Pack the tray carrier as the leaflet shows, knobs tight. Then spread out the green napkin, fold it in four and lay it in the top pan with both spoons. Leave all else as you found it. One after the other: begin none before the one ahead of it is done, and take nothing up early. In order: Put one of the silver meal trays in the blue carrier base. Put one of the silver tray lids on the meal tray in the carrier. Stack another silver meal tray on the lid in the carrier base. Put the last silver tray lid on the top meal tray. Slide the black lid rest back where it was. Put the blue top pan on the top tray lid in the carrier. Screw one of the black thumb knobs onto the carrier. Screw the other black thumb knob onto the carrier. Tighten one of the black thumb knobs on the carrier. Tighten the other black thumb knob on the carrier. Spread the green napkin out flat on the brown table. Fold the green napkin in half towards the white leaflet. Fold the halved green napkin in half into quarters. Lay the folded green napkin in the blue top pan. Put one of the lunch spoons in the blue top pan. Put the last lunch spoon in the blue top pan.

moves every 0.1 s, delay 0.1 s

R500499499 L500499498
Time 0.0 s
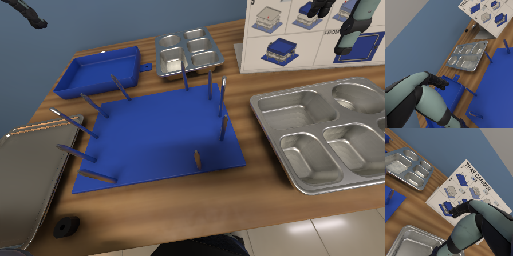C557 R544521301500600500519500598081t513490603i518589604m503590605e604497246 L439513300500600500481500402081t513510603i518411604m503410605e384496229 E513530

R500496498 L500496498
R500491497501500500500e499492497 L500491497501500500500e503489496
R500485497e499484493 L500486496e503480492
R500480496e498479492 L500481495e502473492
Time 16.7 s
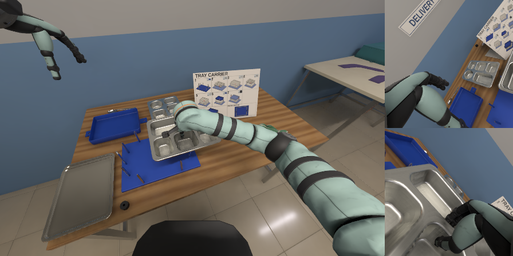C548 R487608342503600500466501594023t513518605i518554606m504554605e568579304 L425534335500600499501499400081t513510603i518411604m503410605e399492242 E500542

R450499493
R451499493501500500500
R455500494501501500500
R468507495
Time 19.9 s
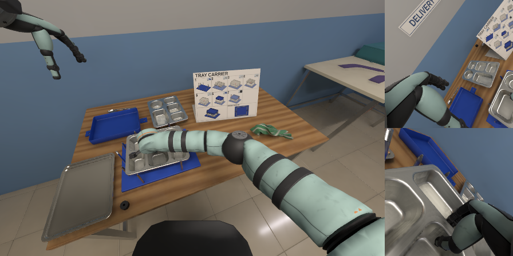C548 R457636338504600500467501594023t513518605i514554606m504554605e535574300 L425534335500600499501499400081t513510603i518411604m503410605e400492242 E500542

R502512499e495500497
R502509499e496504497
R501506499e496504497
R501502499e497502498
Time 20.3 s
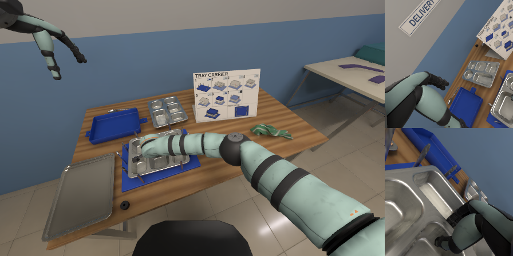C548 R457641338504600500467501594023t513518605i514554606m504554605e534575299 L425534335500600499501499400081t513510603i518411604m503410605e400492242 E500542

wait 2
R501500499500500500500t503527491i502480492m500492496
Rt501510498i501493498m500497499
Rt500499500i500501500m500501500
Ri500501500m500502500
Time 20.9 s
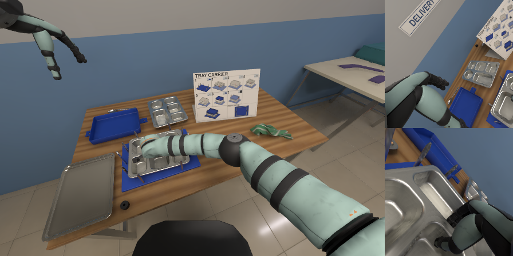C548 R457642339504600500467501594025t513516605i515554606m503554605e534575300 L425534335500600499501499400081t513510603i518411604m503410605e400492242 E500542

Rt500499500i499502500m500502500
Rt500499500i499502500m500502500
R501497499t500497499i499505499m500505500
R501492499t500493499i501511499m500510500
R501484499t500495500i502510500
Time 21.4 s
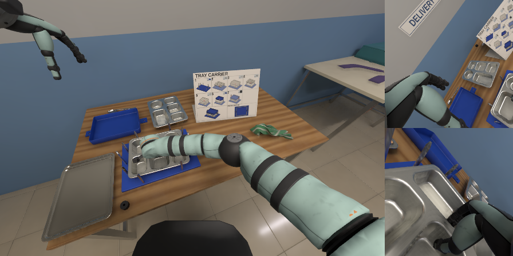C548 R457641338504600500467501594033t512513604i514559605m503559605e534575300 L425534335500600499501499400081t513510603i518411604m503410605e400492242 E500542

R501475499t500499500i502506500e503483508
R501467499i503502500e503476510
R501458499t500502500i502500500e504471510
R501451499e505469509
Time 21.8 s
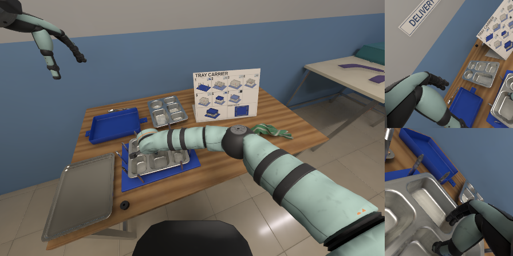C548 R457629338504600500467501594044t512510604i517567605m503566605e536565304 L425534335500600499501499400081t513510603i518411604m503410605e400492242 E500542

R501450498t500501500e504471507
R501454499
R501466499
R501479499
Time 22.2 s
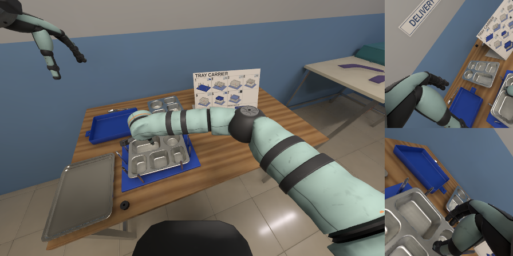C548 R457610338504600501467501594043t512511604i517567605m503566605e538554306 L425534335500600499501499400081t513510603i518411604m503410605e400492242 E500542

R501489499
hold
hold
R501499499
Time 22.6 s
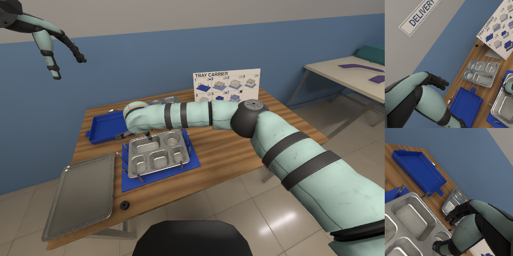C548 R457606338504600500467501594043t512511604i517567605m503566605e538553306 L425534335500600499501499400081t513510603i518411604m503410605e400492242 E500542

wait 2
B498502503
B494508511
B488517523
B480526534
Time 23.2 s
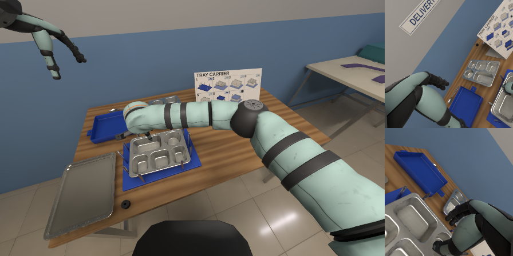C548 R456606338504600500467501594043t512511604i517567605m503566605e533553305 L424534334499600499501499400081t513510603i518411604m503410605e396492238 E500542

L493499494501500499500 B474534544
B469540554
B464545561
B461548565
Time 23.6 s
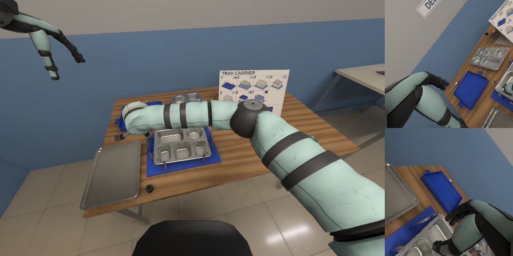C548 R457606337504600500467501594043t512511604i517567605m503566605e532552304 L425534334500600500501500400081t513510603i518411604m503410605e395492235 E500542

B460550568
B460550569
B460549567
B462546563
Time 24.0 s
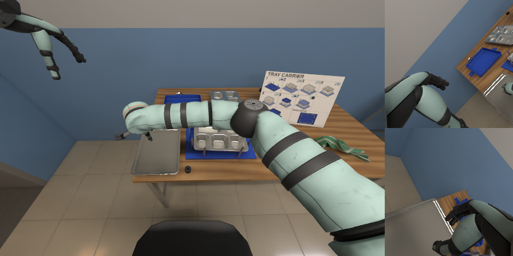C548 R458606338504600500467501594043t512511604i517567605m503566605e533553305 L425534334500600500501500400081t513510603i518411604m503410605e397492236 E500542

B467542557
B472537549
B477530540
B483521529
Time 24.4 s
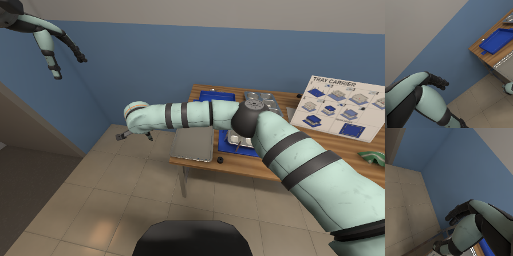C548 R458606339505600501467501594043t512511604i517567605m503566605e540553308 L426534335500600500501500400081t513510603i518411604m503410605e401492243 E500542

B491512517
hold
hold
hold
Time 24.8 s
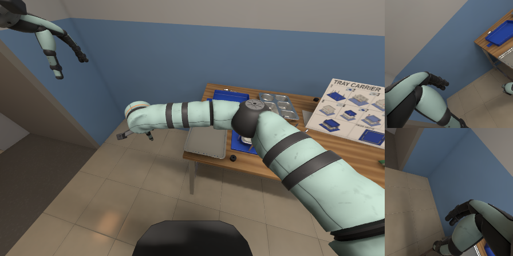C548 R458606339505600501467501594043t512511604i517567605m503566605e540553308 L426534335500600500501500400081t513510603i518411604m503410605e402492244 E500542

hold
hold
hold
hold
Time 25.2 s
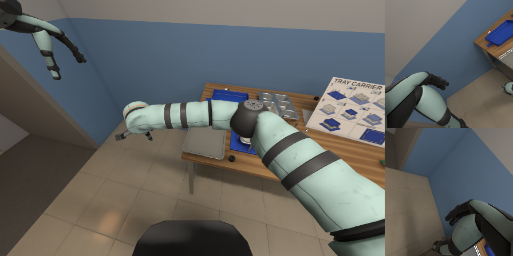C548 R457606338504600500467501594043t512511604i517567605m503566605e537553306 L425534335500600500501500400081t513510603i518411604m503410605e399492241 E500542

hold
hold
hold
R502498499500498499500t500504500i500496500m500497500
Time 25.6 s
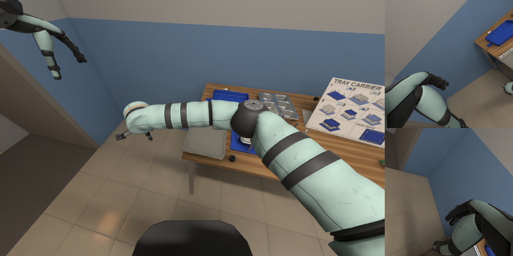C548 R457606338504600500467501594043t512511604i517567605m503566605e538553306 L425534335500600500501500400081t513510603i518411604m503410605e399492242 E500542

R503499498499495497500t500510500i500491500m500491500
R505499499498491495500t500512500i501488500m500489500
R508500500498488494500t500503500i501497500m500498500
R510500501498486493500t501508499i500494499m500498500
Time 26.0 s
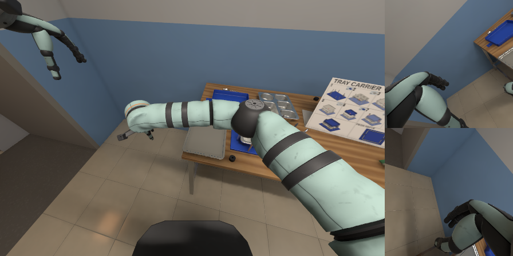C548 R459606338510599499458505590024t512521604i518557605m503557605e540553307 L425534335500600500501500400081t513510603i518411604m503410605e400492242 E500542

R511500501497485492500t500499500i500497500m500498500
R510501500497484491500t500502500m500496500
R510501500497484491500m501500500
R510500500497484492500t501514496i499491497m500496498
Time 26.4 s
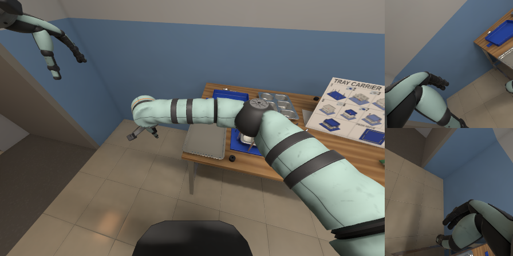C548 R463607339523597499439515578020t513522604i518554605m503556605e541553307 L425534335500600500501500400081t513510603i518411604m503410605e399492242 E500542

R510500500497484492500t500501500i500499500m500498500
R510501500497484491500t500503499i500497499m500499500
R511501500497484491500t501512496i500492497m500496499
R510501500497484491500t500500501i500500501m500500501
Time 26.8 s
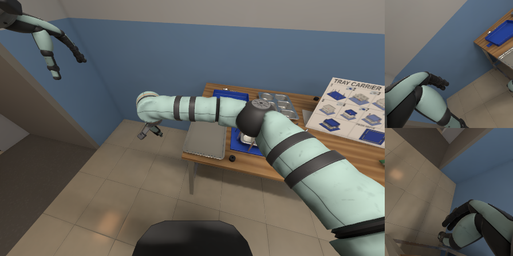C548 R468608340536593502424528559011t513528603i518550604m503554604e542554308 L425534335500600500501500400081t513510603i518411604m503410605e399492242 E500542

R510501500497484491500t501507498i500496499m500497499
R510500499497484492500t499491503i500508502m500502501
R510500499497484492500
R511501500497484491500
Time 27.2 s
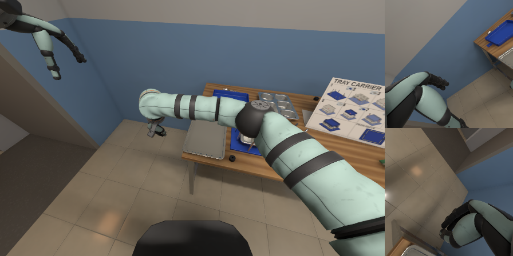C548 R472609340546588508417540538008t513530603i518550604m503552604e542554308 L425534335500600500501500400081t513510603i518411604m503410605e399492242 E500542

R511501499497484491500
R510501499497484492500
R510501499497484492500
R511501499497484491500
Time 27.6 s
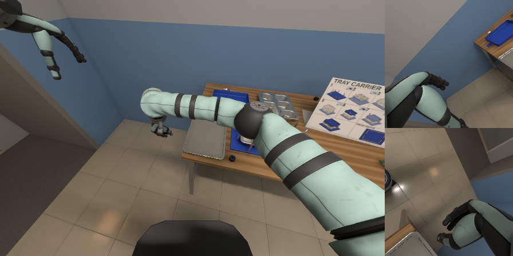C548 R477610341554582517416553515016t512525604i518554605m503554605e541555307 L425534335500600500501500400081t513510603i518411604m503410605e399492242 E500542

R511501499498484491500
R511501499498485491500
R511501499497485491500
R511500500497484491500
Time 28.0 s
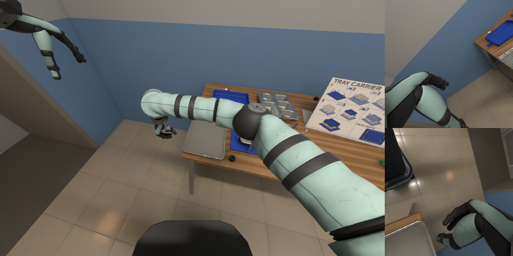C548 R481611341560575528423564493016t512525604i518554605m503554605e540556307 L425534335500600500501500400081t513510603i518411604m503410605e399492242 E500542

R510500499497484492500
R511501499497484492500
R511503499497484491500
R510510498497486492500
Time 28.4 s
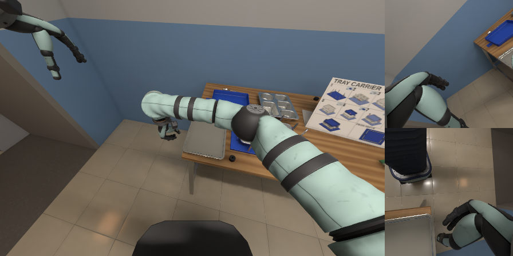C548 R486612342561569540437572472016t512525604i518554605m503554605e540557307 L425534335500600500501500400081t513510603i518411604m503410605e399492242 E500542

R507518497498488493500
R504526497499492495500
R501531497499496498500
R499533497500498499500
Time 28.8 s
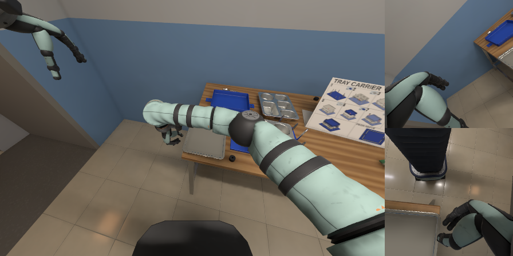C548 R488622342560564547449576460016t512525604i518554605m503554605e537564305 L425534335500600500501500400081t513510603i518411604m503410605e399492242 E500542

R498533496
R498525496e491510493
R499516497e493501496
R500507498e496499498
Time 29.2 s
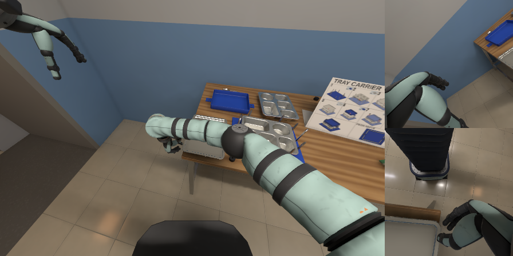C548 R487635341560564548450577460016t512525604i518554605m503554605e534569302 L425534335500600500501500400081t513510603i518411604m503410605e399492242 E500542

R501501499500500501500
hold
R501498499
R501499498
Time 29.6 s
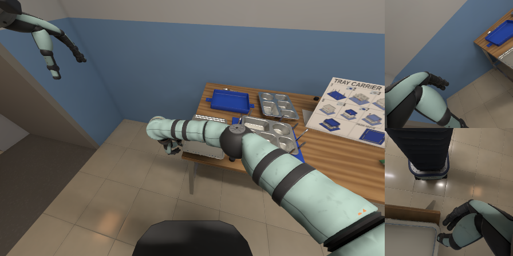C548 R487636341560564548450577460016t512525604i518554605m503554605e533569302 L425534335500600500501500400081t513510603i518411604m503410605e399492242 E500542

R502503498
R502508499
R503513499
R504515499
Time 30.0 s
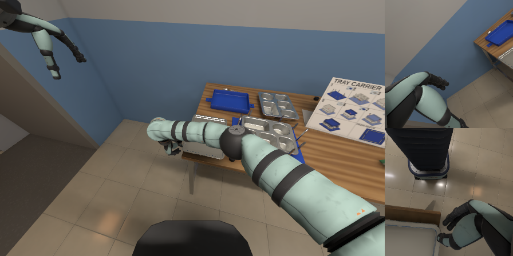C548 R487639341560564548450577460016t512525604i518554605m503554605e533571301 L425534335500600500501500400081t513510603i518411604m503410605e399492242 E500542

R506512500
R507507502
R508502504
R508500504
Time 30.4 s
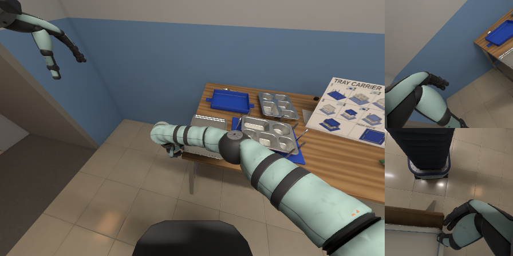C548 R489644342560564548450577460016t512525604i518554605m503554605e534573300 L425534335500600500501500400081t513510603i518411604m503410605e399492242 E500542

R508499504
R507498503
R505498501
hold
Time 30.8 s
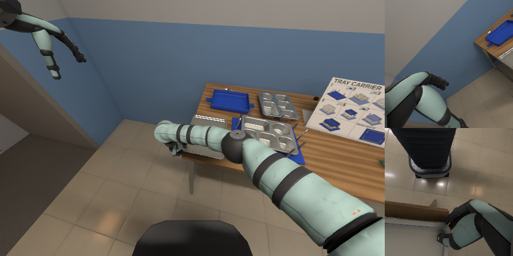C548 R492645344560564548450577460016t512525604i518554605m503554605e536574301 L425534335500600500501500400081t513510603i518411604m503410605e399492242 E500542

R501499499
Rt500503500i500498500m500498500
Rt500505500i500496500m500496500
Rt500505500i500496500m500496500
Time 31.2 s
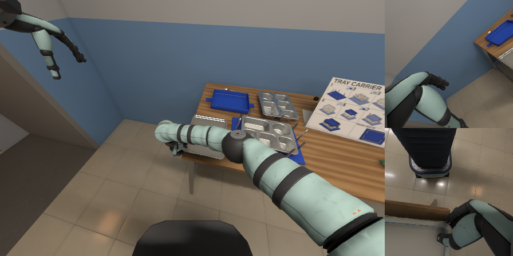C548 R492645344560564548450577460014t512526604i518553605m503553605e536574301 L425534335500600500501500400081t513510603i518411604m503410605e399492242 E500542

Rt500505500i500496500m500496500
Rt500499500i500496500m500495500
Ri500495500
Ri500498500
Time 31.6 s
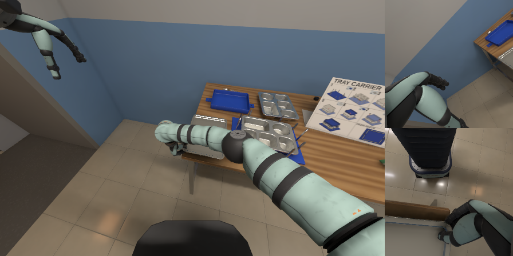C548 R492645344560564548450577460007t512528605i518548605m503548605e535574301 L425534335500600500501500400081t513510603i518411604m503410605e399492242 E500542

R501498499t502515495i500493497m500498498
Rt503528488i499486493m500494496
Rt505535481i499481489m501491494
Rt504531483i498480489m501490494
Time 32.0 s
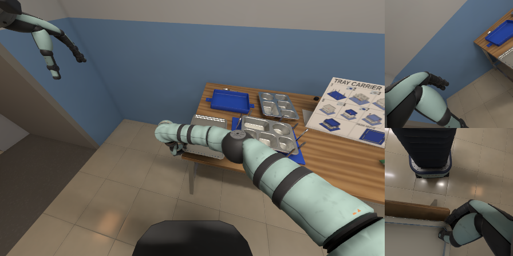C548 R492645344560564548450577460002t513532603i518547605m503547605e535574301 L425534335500600500501500400081t513510603i518411604m503410605e399492242 E500542

Rt504529484m501489494
hold
hold
R501492499501499499500
R502486500503499497500
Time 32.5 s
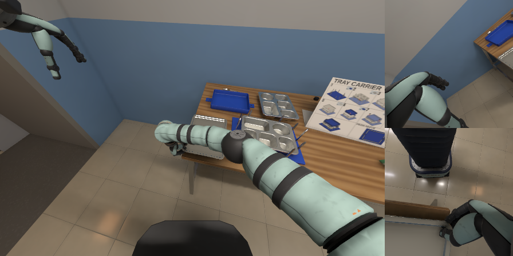C548 R492644344561563549451578461000t513534603i519546605m504547605e535573301 L425534335500600500501500400081t513510603i518411604m503410605e399492242 E500542

R502479501504500495500
R502474502505500493500
R503473502506500492500
R504472502507500491500
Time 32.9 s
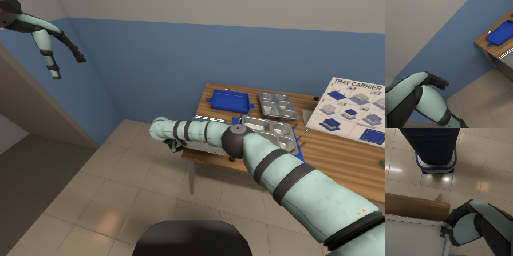C548 R493634345566553553459585467000t512534603i518545604m504547604e534568302 L425534335500600500501500400081t513510603i518411604m503410605e399492242 E500542

R505470503509500489500
R507468504510501487500t505528485i498483491m500489494
R508467504511501486500
R508468504511500486500e488483498
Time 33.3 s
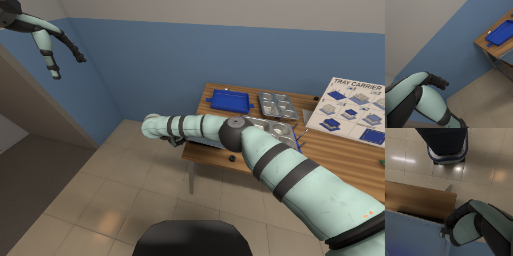C548 R496620348574531559476595481000t512533604i517543603m504546604e531561303 L425534335500600500501500400081t513510603i518411604m503410605e399492242 E500542

R507467503510500488500t505530483i499485492
R504465501508500490500
R501462499505500494500
R499460497502500497500i499487494m500491496
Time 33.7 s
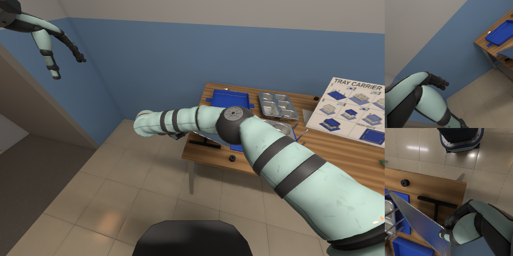C548 R497604349577514562489599492000t513531604i517542603m504546604e529552303 L425534335500600500501500400081t513510603i518411604m503410605e399492241 E500542

R497459495
R496459494
R496459495
R497461495
